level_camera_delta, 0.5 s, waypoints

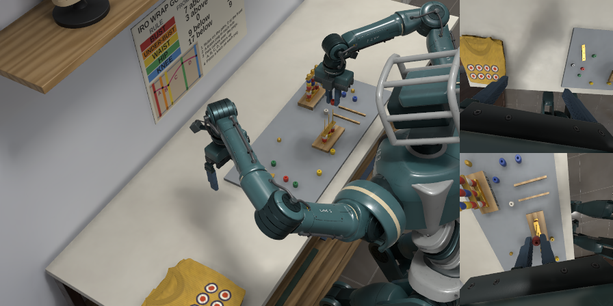R 192 1323 1469, 0 100 0, 83 0 -56, 16. L -121 1202 1086, 0 100 0, 68 0 73, 110. Base. Camera 2289, -7 72 69, 99 10 0

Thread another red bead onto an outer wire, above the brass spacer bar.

R500535501500500500484 B500500500
